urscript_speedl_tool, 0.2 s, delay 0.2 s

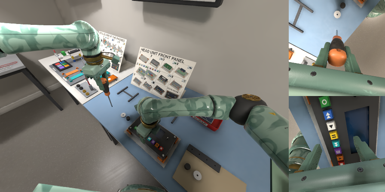R 21 498 214, 1 100 -1, 64 0 77, 73. L -192 321 379, 1 100 0, -30 0 -95, 31. Base. Camera 573, 0 72 69, 100 0 0

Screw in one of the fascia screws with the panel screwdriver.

speedl(in_tool([-0.209, 0.095, -0.011, 0.00, 0.00, 0.00]), a=5) # right
rq_move(85) # right
speedl(in_tool([0.000, 0.000, 0.000, 0.00, 0.00, 0.00]), a=5) # left
rq_move(255) # left
set_base([0.000, 0.000, 0.00])
